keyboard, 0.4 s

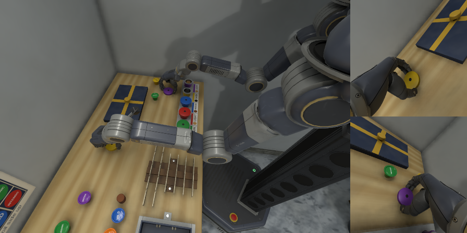R -14 580 667, -1 100 1, -89 -2 46, 51, tips 15 11 124, 24 77 125, 6 77 125, -10 40 62, -21 39 57. L -237 579 326, -1 100 1, 89 2 -46, 51, tips 15 -12 124, 24 -78 125, 6 -77 125, -10 -40 62, -21 -39 56. Base. Camera 595, 3 77 64, 100 -4 0

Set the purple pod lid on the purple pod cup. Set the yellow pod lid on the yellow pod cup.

R> r19 x15 ring 0 0 -1 little 0 1 -2 L> r16 x15 ring 0 0 -2 little -1 -1 -2
